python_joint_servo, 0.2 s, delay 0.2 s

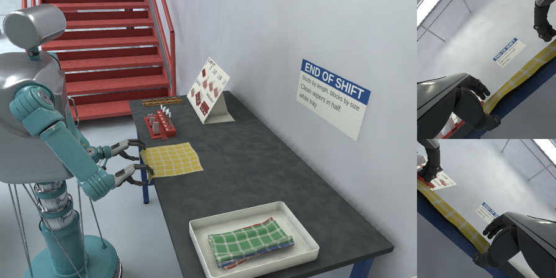R joints 40 27 -115 94 -64 -100 121, 398 -117 -8, 84 0 -54, 54 0 84, 46, tips 15 17 124, 21 78 126, 4 79 125. L joints 3 22 -62 92 -96 -65 113, 400 94 -7, 84 1 -54, -54 -1 -84, 49, tips 15 -15 124, 22 -79 126, 4 -80 125. Torso joints 338. Base. Camera 259 -1284 834, 29 82 -49, 95 -32 2
right.servo_j([0.702, 0.474, -2.003, 1.643, -1.115, -1.754, 2.120])
right.gripper.move(0.046)
right.move_thumb(0.015, 0.017, 0.124)
right.move_index(0.021, 0.078, 0.126)
right.move_middle(0.004, 0.079, 0.125)
left.servo_j([0.047, 0.380, -1.080, 1.605, -1.683, -1.135, 1.973])
left.gripper.move(0.049)
left.move_thumb(0.015, -0.015, 0.124)
left.move_index(0.022, -0.079, 0.126)
left.move_middle(0.004, -0.080, 0.125)
torso.move(0.338)
base.move(0.000, 0.000, 0.000)

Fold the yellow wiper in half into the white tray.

right.servo_j([0.705, 0.474, -2.002, 1.643, -1.112, -1.751, 2.121])
right.gripper.move(0.050)
right.move_thumb(0.015, 0.014, 0.124)
right.move_index(0.021, 0.079, 0.126)
left.servo_j([0.047, 0.381, -1.077, 1.610, -1.678, -1.133, 1.969])
left.gripper.move(0.050)
left.move_thumb(0.015, -0.014, 0.124)
left.move_index(0.021, -0.079, 0.126)
left.move_middle(0.004, -0.079, 0.125)
